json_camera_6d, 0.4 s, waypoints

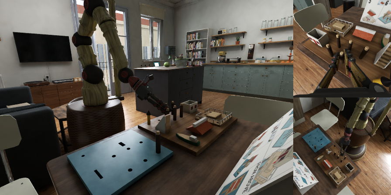R 105 62 765, 77 64 -2, -22 24 -94, 15. Camera 1062, -3 -97 -25
{"arm": {"position": [0.105, 0.062, 0.765], "rotation": [0.599, -0.730, -0.331, -0.223, 0.245, -0.944], "gripper": 0.015}}

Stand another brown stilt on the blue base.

{"arm": {"position": [0.105, 0.043, 0.761], "rotation": [0.600, -0.729, -0.330, -0.223, 0.245, -0.944], "gripper": 0.008}}
